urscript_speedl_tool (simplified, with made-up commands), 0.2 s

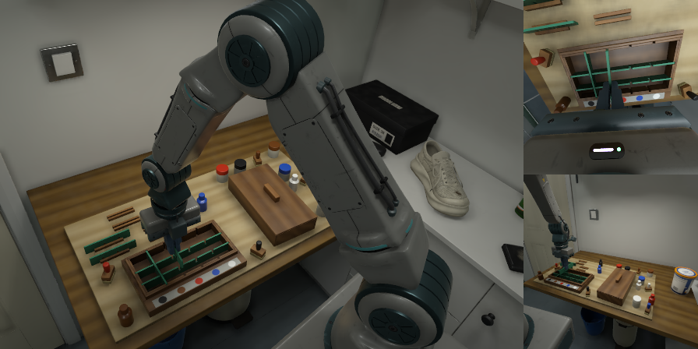R -132 695 548, 0 100 0, 84 0 54, 2. Base. Camera 787, 6 65 76, 100 -9 0

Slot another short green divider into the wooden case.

speedl(in_tool([-0.010, 0.000, 0.071, -0.01, -0.01, -0.24]), a=5)
rq_move(254)
set_base([0.000, 0.000, 0.00])
